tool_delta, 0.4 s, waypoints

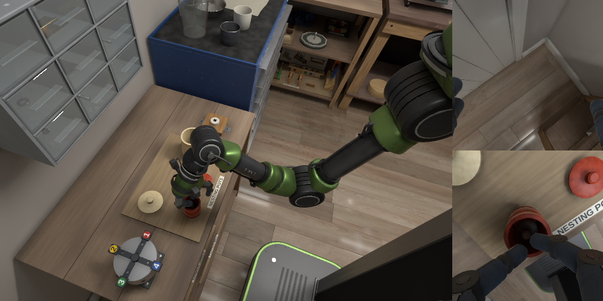R -59 726 339, 5 100 3, 75 -6 65, 23, tips 0 -9 146, 12 11 146, -12 52 147. L -294 717 -284, -36 92 -16, -49 -4 87, 126, tips 0 75 145, 12 -74 147, -12 -74 147. Camera 1572, 5 81 59, 100 -6 0

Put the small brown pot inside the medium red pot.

R500499524500501500499t500501499i500499500m500500500 L500500499500500500500
